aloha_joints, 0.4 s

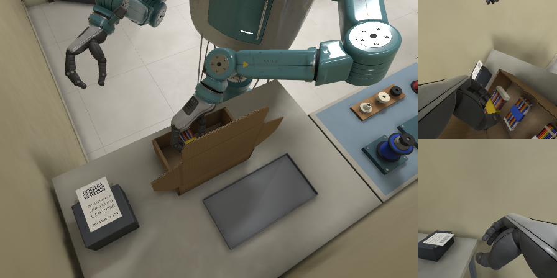R joints 24 13 -5 124 7 -75 66, 574 -212 177, 53 51 -67, 76 -63 12, 28, tips 15 25 124, 21 68 125, 4 69 125. L joints 101 26 -107 101 46 -63 53, 569 83 115, 18 29 -94, -84 54 0, 30, tips 15 -26 124, 20 -70 125, 4 -71 125. Torso joints 279. Base. Camera 849 235 742, -44 -16 -88, -47 88 7
[1.763, 0.447, -1.866, 1.765, 0.807, -1.103, 0.917, 0.31, 0.015, -0.026, 0.124, 0.020, -0.070, 0.125, 0.004, -0.071, 0.125, 0.421, 0.230, -0.095, 2.156, 0.119, -1.314, 1.155, 0.29, 0.015, 0.025, 0.124, 0.021, 0.068, 0.125, 0.004, 0.069, 0.125, 0.279, 0.000, 0.000, 0.000]

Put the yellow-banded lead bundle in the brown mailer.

[1.711, 0.435, -1.913, 1.728, 0.735, -1.060, 0.964, 0.16, 0.017, -0.049, 0.116, 0.020, -0.054, 0.120, 0.005, -0.062, 0.122, 0.423, 0.230, -0.095, 2.158, 0.119, -1.317, 1.156, 0.30, 0.015, 0.025, 0.124, 0.021, 0.068, 0.125, 0.004, 0.069, 0.125, 0.278, 0.000, 0.000, 0.000]
